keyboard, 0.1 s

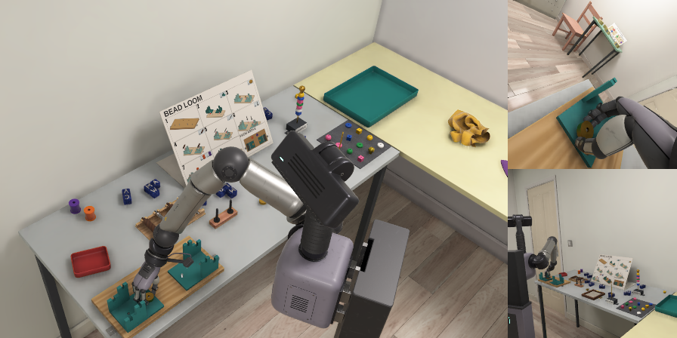R -211 1372 913, 0 100 0, -60 0 -80, 23, tips 12 19 104, 20 55 106, 6 54 106, -8 34 56. Base. Camera 2210, 4 68 73, 100 -7 0

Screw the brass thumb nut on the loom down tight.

> d1 s1 e5 x18 thumb 1 10 -3 index -1 -4 -1 middle 0 -4 -2 ring 0 0 -2
